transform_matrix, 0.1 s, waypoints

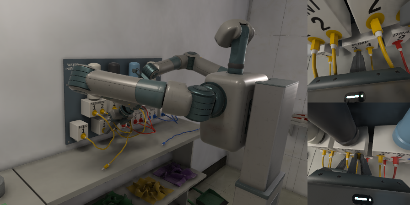R 643 80 221, 49 28 -83, 1 -95 -31, 14. L 643 196 101, 63 15 -76, 0 -98 -20, 0. Camera -344 968 590, 63 -74 -25, -75 -66 6
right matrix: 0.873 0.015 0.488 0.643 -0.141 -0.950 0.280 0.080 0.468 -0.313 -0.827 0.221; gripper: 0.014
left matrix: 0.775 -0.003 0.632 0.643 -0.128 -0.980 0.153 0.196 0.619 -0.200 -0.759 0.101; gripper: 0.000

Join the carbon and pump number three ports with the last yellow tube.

right matrix: 0.868 0.016 0.496 0.640 -0.142 -0.949 0.280 0.080 0.475 -0.314 -0.822 0.219; gripper: 0.000
left matrix: 0.773 -0.003 0.634 0.640 -0.129 -0.980 0.153 0.196 0.621 -0.200 -0.758 0.102
